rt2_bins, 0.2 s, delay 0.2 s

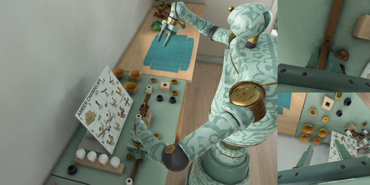R 482 -366 324, 35 33 -88, -68 73 1, 62. L 456 259 16, 0 0 -100, 100 -3 0, 29. Base. Camera 247 920 1047, 22 -72 -66, -96 -27 -3

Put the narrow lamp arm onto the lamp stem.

0 128 128 128 128 128 128 111 128 128 128 128 128 128 254 128 128 128
